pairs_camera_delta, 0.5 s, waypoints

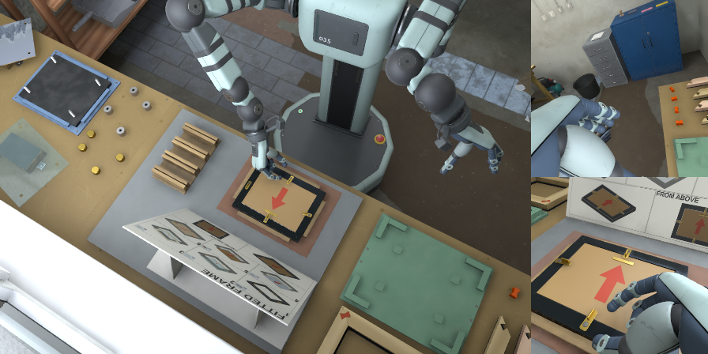R 42 -19 1318, 70 42 58, -47 88 -6, 12, tips 13 20 105, 20 59 105, 5 30 61, -8 34 56. L 413 -17 939, 6 74 67, -100 4 5, 81, tips 13 10 103, 18 -89 104, 3 -89 105, -11 -90 102. Base. Camera 1265, -6 -39 -92

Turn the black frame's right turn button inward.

R: position x=-107 y=+13 z=+8 rotation rx=-0.1 ry=-0.1 rz=-0.5 grip=-1 thumb thumb_x=+0 thumb_y=+0 thumb_z=+0 index index_x=+0 index_y=+0 index_z=+0 middle middle_x=+0 middle_y=+0 middle_z=+0 ring ring_x=+0 ring_y=+0 ring_z=+1 | L: position x=-2 y=+0 z=+0 rotation rx=-0.1 ry=+0.0 rz=+0.0 | base forward=+0 left=+0 turn_left=+0.0
